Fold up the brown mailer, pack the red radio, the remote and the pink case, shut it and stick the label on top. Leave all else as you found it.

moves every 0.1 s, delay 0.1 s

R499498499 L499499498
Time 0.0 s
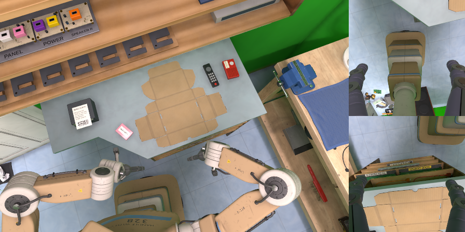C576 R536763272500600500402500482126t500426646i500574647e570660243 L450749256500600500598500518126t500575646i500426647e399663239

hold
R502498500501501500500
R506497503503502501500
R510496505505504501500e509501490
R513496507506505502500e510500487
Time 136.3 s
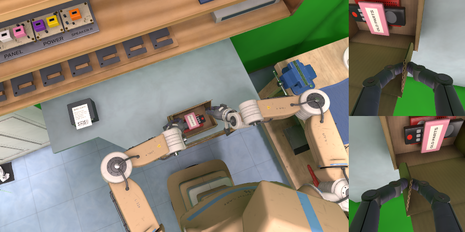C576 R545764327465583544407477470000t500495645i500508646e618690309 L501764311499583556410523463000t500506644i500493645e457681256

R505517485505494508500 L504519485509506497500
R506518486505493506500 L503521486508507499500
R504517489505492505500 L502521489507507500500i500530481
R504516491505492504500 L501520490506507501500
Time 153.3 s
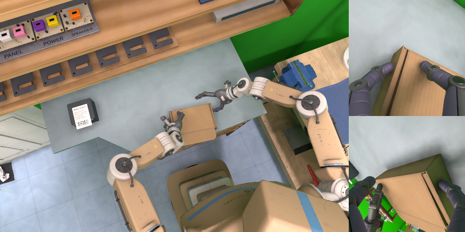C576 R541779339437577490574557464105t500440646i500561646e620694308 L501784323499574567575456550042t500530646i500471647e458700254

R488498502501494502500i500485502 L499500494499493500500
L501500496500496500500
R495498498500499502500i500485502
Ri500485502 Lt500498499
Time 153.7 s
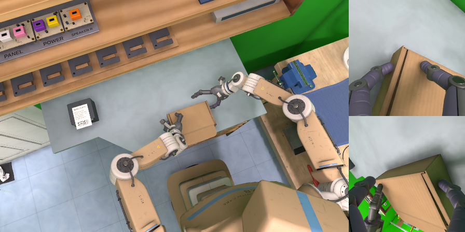C576 R538779341438577485577557473104t500440646i500561646e612697307 L499784321492574567570456557043t500530646i500471647e459702255

hold
R497498497i500484502
R501498498 L502500499i500509498
R505496499
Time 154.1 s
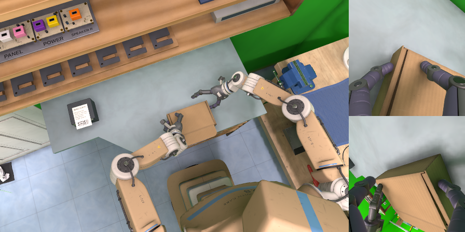C576 R538779341438577484578557473103t500440646i500560646e611697307 L499784321492574567570456557043t500530646i500471647e459702255

R509489500i500486502
R511481499i500489501 Lt500497500
R509475494i500494501
R506472490i500499500 Lt500496500
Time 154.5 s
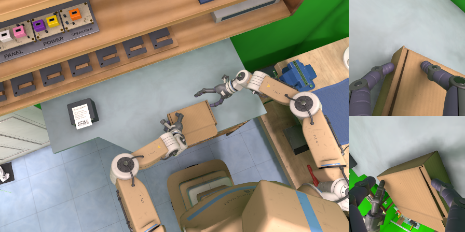C576 R542774341437576484577558473091t500440646i500548648e617694308 L500784320492574567570456557042t500531646i500472646e459702255

R503473485i500509499
R500478480i500512498 Lt500495500i500506499
R498484475i500511498
R497491471
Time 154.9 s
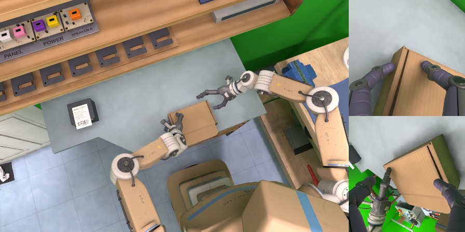C576 R542764335437576485576558473099t500440646i500555647e625684309 L500784320493574567570456557042t500531646i500472646e459702255

R496495470500500500500e506491500 Lt500495499i500506499
R496498470 Lt500494499
R496499469 Li500505499
R496499469
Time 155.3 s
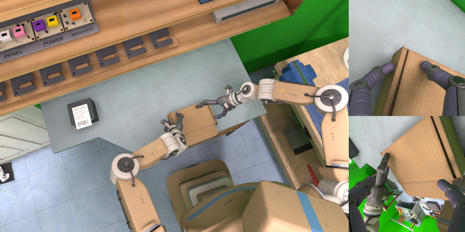C576 R540763322437576485576558473102t500440646i500559646e629680309 L500784321493574567570456557042t500530647i500472647e459702255

R496500470
R496503472
R497508477 Li500505499
R498512483 Lt500494498
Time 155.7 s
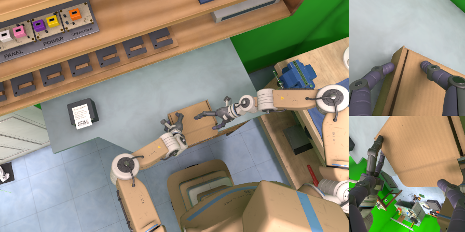C576 R539764309437576485576558473103t500440646i500559646e630680309 L500784321493574567570456557042t500530647i500472647e459702255

R499512490 Li500504499
R500510495 Lt500493498
R500505498 L496496497
R500501498 L494491497
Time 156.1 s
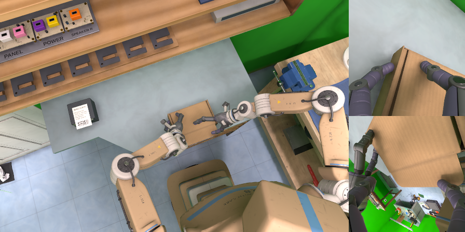C576 R538769306437576485577558473103t500440646i500559646e629684309 L500784320493574567570456557041t500529646i500472646e459702255

L494485499i500502499
L496482502499500500500t500504501i500497501
L499481505498505500500t500505501i500496501
L503482508498510500500t500505501
